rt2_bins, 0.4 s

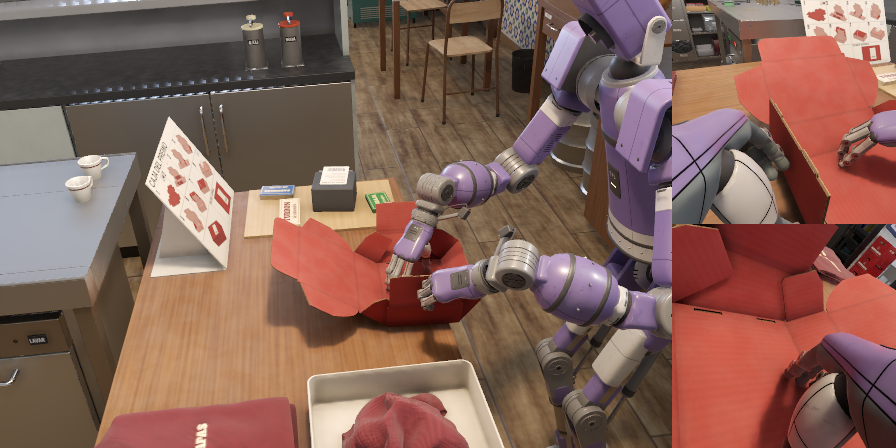R 480 -33 835, 3 1 -100, 72 70 3, 96, tips 15 -14 122, 21 106 124, 4 106 125, -13 107 121. L 449 159 933, -7 -55 -83, -99 13 0, 53, tips 15 -13 125, 21 -83 125, 4 -81 125, -12 -81 122. Base. Camera 733 1216 1764, -5 -86 -52, -99 10 -6

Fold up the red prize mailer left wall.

0 128 128 129 128 128 128 0 128 129 128 128 128 128 128 129 127 128 128 128 149 162 110 111 131 133 84 128 133 128 128 126 128 128 123 128 128 123 128 128 128 128
